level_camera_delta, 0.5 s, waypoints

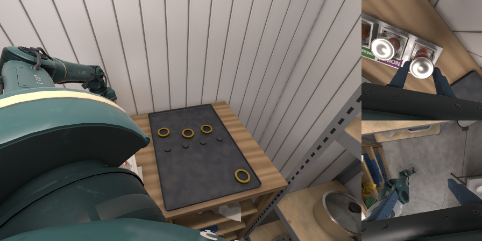R 339 196 -357, 0 100 0, 35 0 -94, 110. L -340 515 611, 0 100 0, 69 0 72, 51. Base. Head 50 42. Camera 634, 0 67 74, 100 0 0

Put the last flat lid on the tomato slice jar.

R500500500 L502520499500500500497 B500500500 E499500
